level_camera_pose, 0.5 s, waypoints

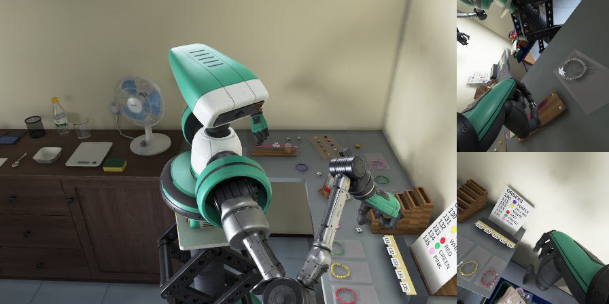R 363 705 745, 1 100 1, 100 0 -7, 17, tips 17 24 106, 17 69 108, 6 43 74, -10 40 66, -21 39 60. L 128 961 1608, 29 96 -2, 7 0 100, 5, tips 18 -31 107, 18 -60 108, 7 -44 67, -10 -41 60, -21 -40 54. Base. Camera 1022, -2 53 85, 100 3 0
R591676436501600501600500493017t500500500i500500500m500500500r500500500l500500500 L532740652529596498507500600005t500500500i500500500m500500500r500500500l500500500 B500500500

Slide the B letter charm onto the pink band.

L522742653526597495517500598003t500499499i500503499
